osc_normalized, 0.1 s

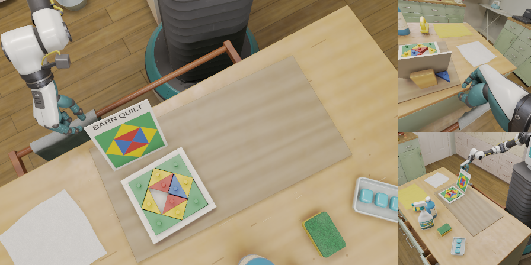R 467 -433 964, 16 41 -90, 89 -45 -5, 4, tips 15 33 124, 16 61 125, 7 43 74, -10 40 65, -21 39 59. Base. Camera 784 -204 1850, -24 6 -97, 23 97 0

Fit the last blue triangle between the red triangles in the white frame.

[0.050, 0.031, -0.001, 0.045, -0.067, -0.168, 0.90, 0.000, 0.000, 0.000, 0.000, 0.000, 0.000, 0.000, 0.000, 0.000, 0.000, 0.000, 0.000, 0.000, 0.000, 0.000, 0.000, 0.000, 0.000]
